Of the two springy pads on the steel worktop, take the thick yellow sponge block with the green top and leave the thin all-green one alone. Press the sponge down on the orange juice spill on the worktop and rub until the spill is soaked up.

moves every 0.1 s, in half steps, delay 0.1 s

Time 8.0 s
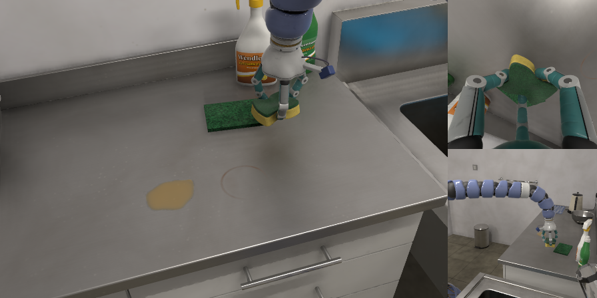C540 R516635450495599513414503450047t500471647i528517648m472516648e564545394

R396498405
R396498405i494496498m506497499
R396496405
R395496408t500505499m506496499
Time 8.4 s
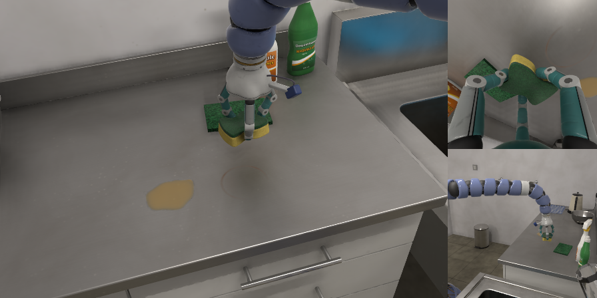C540 R498635435495599513414503449049t500470648i529517648m471517648e552545385

R394496406m506496498
R394498406
R396498405
R401510410
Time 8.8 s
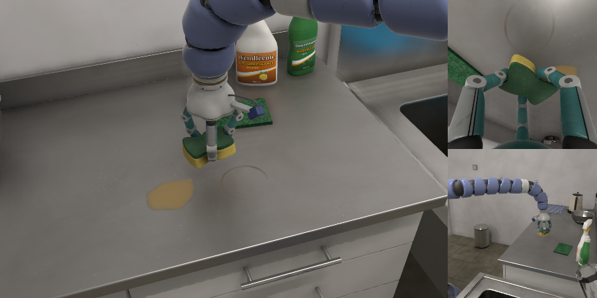C540 R481635420495599513414503449050t500470648i529517648m470517648e539545377

R411530420
R430550436
R455562459
R479558475
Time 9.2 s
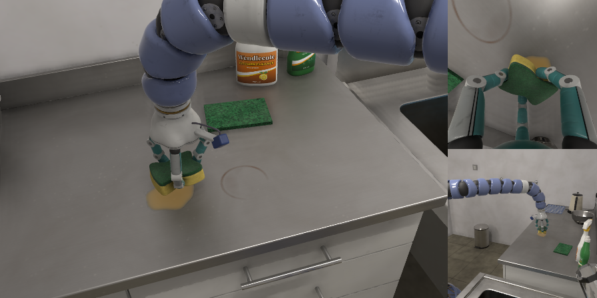C540 R467640408495599512414502449050t500470648i529517648m470517648e527548369

R495544491
R499526494
hold
R499504498
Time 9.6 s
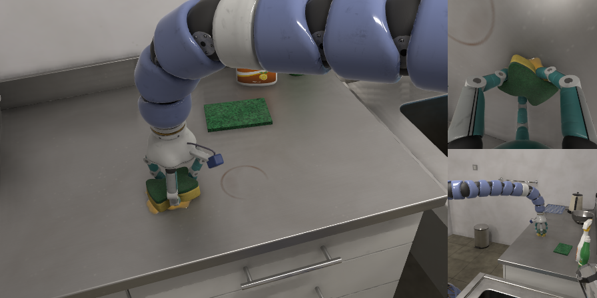C540 R465647406495599512414502449050t500470648i529517648m470517648e523553367

hold
hold
R501500497
R499500498
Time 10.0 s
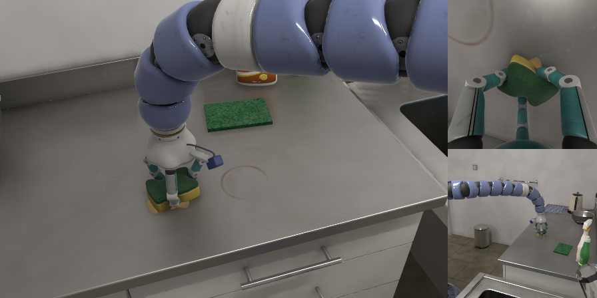C540 R465648406495599513414502449050t500470648i529517648m470517648e523554367

R488502500
R477504500
R477504488
R488504475
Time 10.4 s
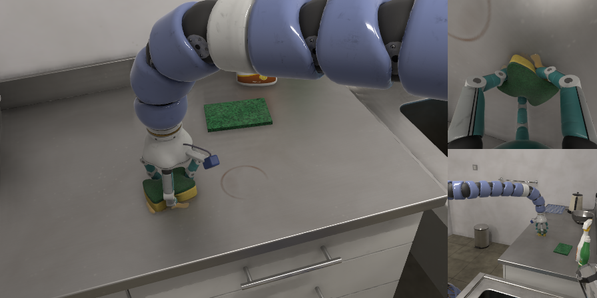C540 R463648407495599513414502449050t500470648i530517648m470517648e521555367

R506502466
R521502465i494497499
R538502473
R549500488e541492504
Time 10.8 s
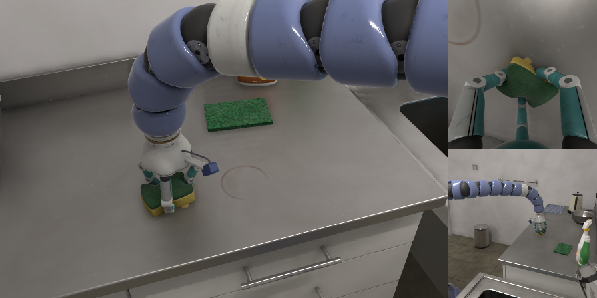C540 R463648402495599513414502449050t500470648i528517648m470517648e522554365

R550500510
R543500530
R523500547
R501500557
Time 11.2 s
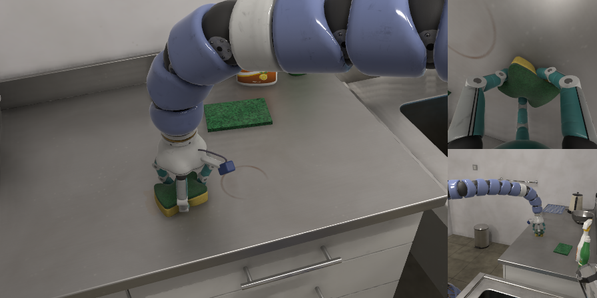C540 R470648404495599513414502449050t500470648i529518648m470518648e528552366

R475500552
R460500542
R449502520
R445504497
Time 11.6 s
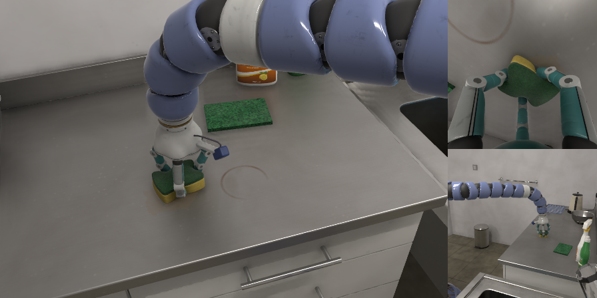C540 R466648413495599512414502449050t500470648i530517648m470518648e524556370

R450500474502500499500
R459502454
R479500440
R498500434e513498471
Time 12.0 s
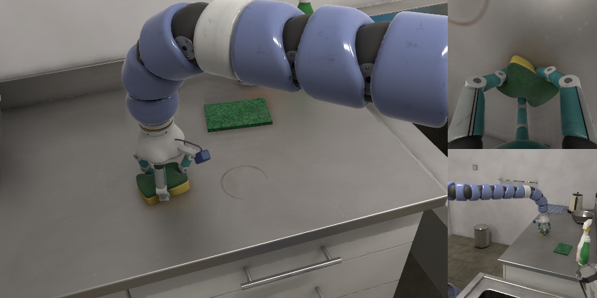C540 R459648409496599512414503450050t500470648i529517648m470517648e517560367

R523500440
R542500450
R559500475
R567500496
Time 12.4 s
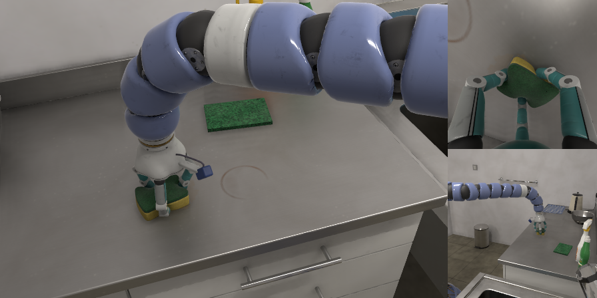C540 R462648400495599513414503449050t500470648i529518648m470517648e521558363

R559500521
R546502538
R522502554
R502500559
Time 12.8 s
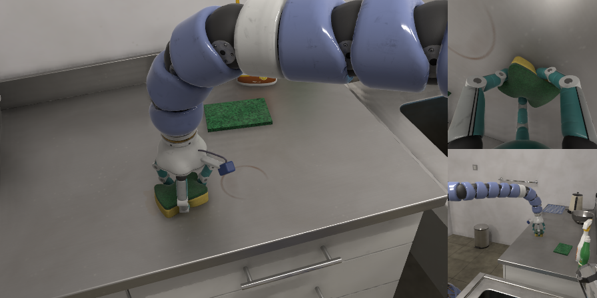C540 R470648404495599513414503449050t500470648i529518648m470518648e529556365

R480500553
R464500542e454542513
R453500523
R446502503
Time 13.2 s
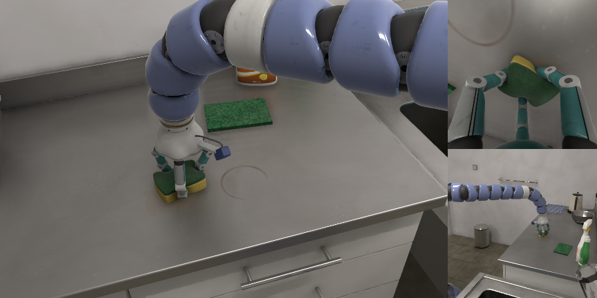C540 R467648412496599512414502449050t500470648i530517648m470518648e526559370

R448502482
R453502460
R472502444
R491502433
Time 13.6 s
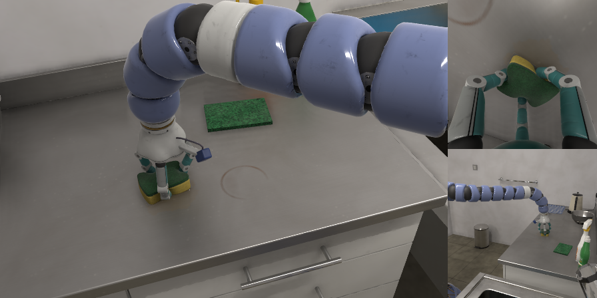C540 R459648410496599512414503450050t500470648i530517648m470517648e517562367

R513500435e528496477
R534500443e544480488
R552500463
R565502488
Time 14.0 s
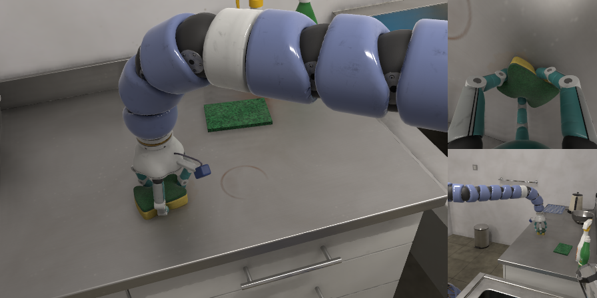C540 R461648401495599513414503449050t500470648i529517648m470517648e520560363

R559490502
R541470506
R528446512
R528426521
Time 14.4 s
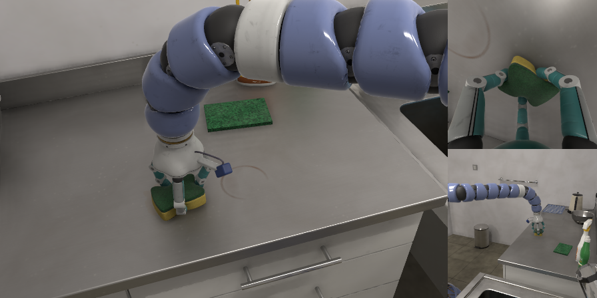C540 R469646401495599513414503449050t500470648i529517648m470518648e529557364

R548428542
R572448564
R590470582
R598486593
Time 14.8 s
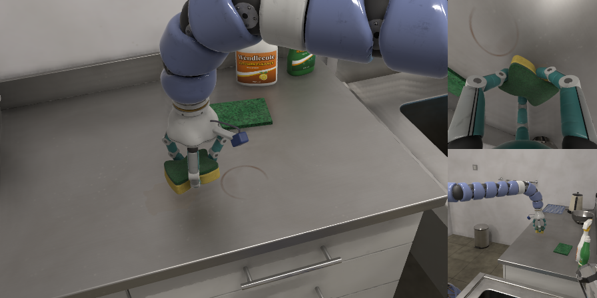C540 R477636408496599513414503449050t500470648i530517648m470518648e537551368

R602492596
R603494597
R603496597
R603496597
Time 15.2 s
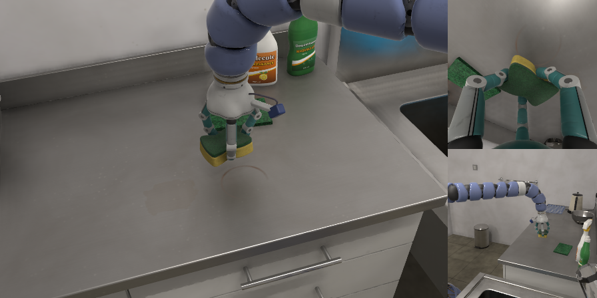C540 R494635425496599512414502449050t500470648i530517648m470518648e549550377

R602498596
R605496596
R601496594
R594496586
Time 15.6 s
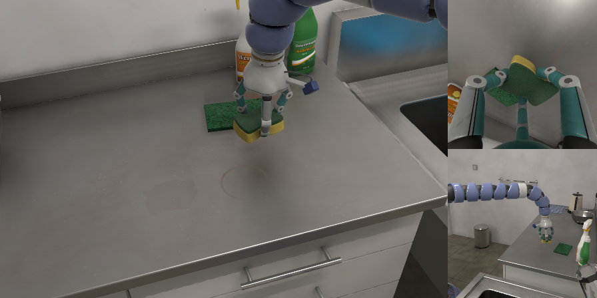C540 R511635441495599512414502449050t500470648i530517648m470518648e560550386

R581498575
R568498560
R548498542
R529496522
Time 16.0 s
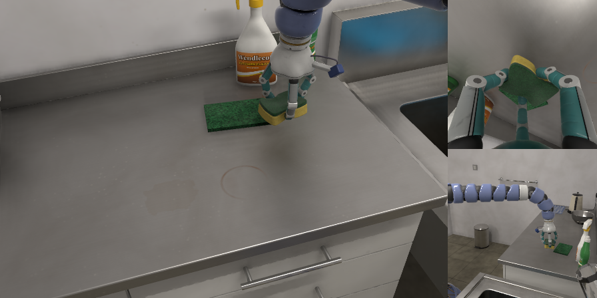C540 R524635454495599512414502449050t500470648i530517648m470518648e568550394

hold
hold
hold
hold
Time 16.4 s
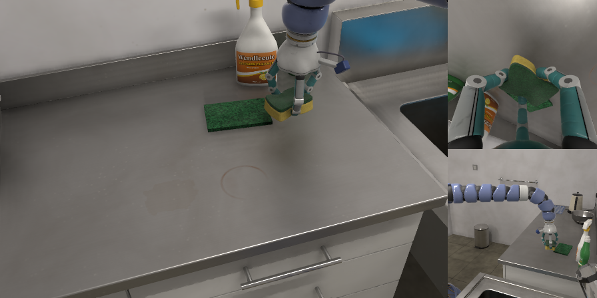C540 R526635456496599512414503449050t500470648i530517648m470518648e570550396

R501498497
hold
R499498498
hold
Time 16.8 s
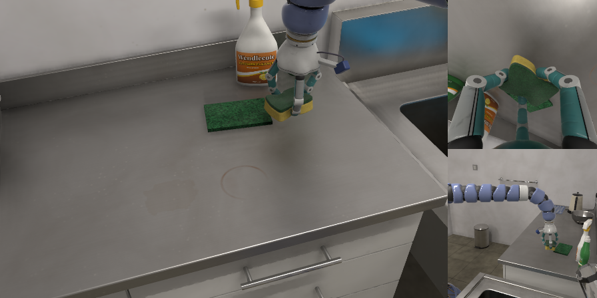C540 R526635456496599512414503449050t500470648i530517648m470518648e570550396

R499498498
hold
hold
R517496513
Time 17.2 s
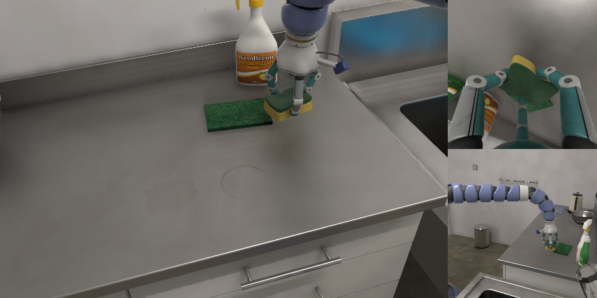C540 R526635456496599512414503449050t500470648i530517648m470518648e570550396

R536496530
R558496552
R572498567
R579510572
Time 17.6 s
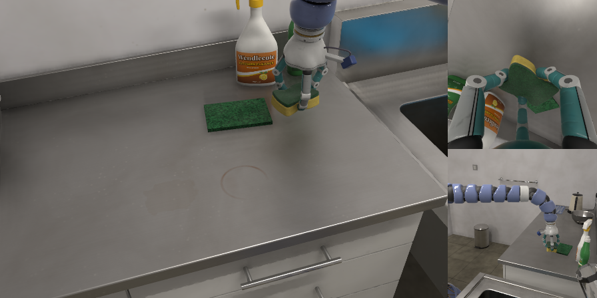C540 R532635462496599512414502449050t500470648i530517648m470518648e572550399

R575524569
R561542553
R541556534
R521552516
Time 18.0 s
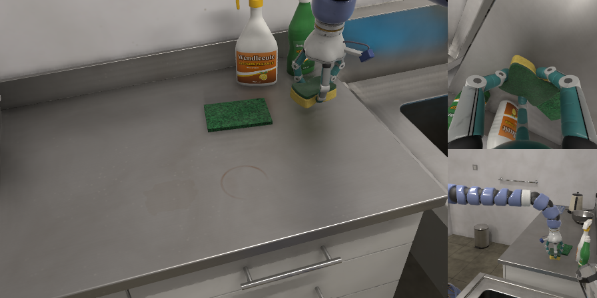C540 R543640473495599511414502449050t500470648i530517648m470518648e575554406

R508538507
R503520501
hold
R500502496
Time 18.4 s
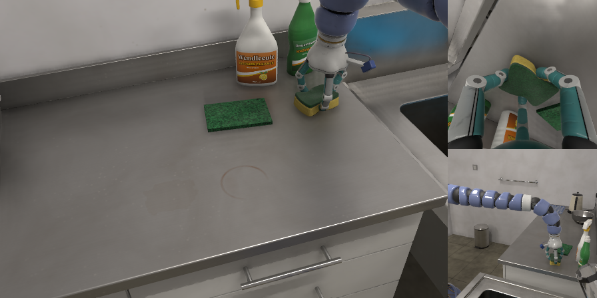C540 R545647475496599512414502449050t500470648i530517648m470518648e574560407

hold
hold
hold
hold
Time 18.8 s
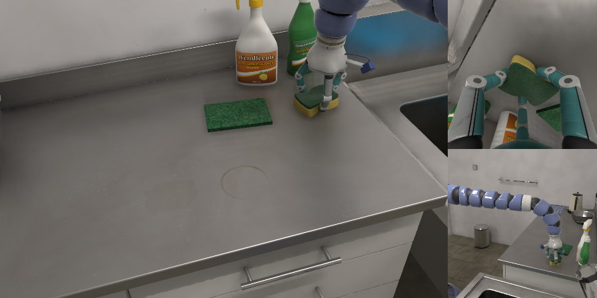C540 R545647475496599512414503449050t500470648i530517648m470518648e574560407

hold
R503496494
hold
hold
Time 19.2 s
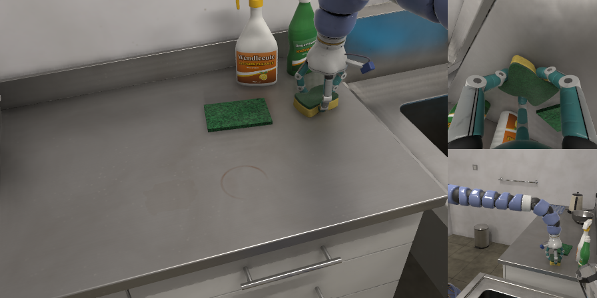C540 R545647475496599513414503449050t500470648i530517648m470518648e574560407

hold
R502496496
hold
hold
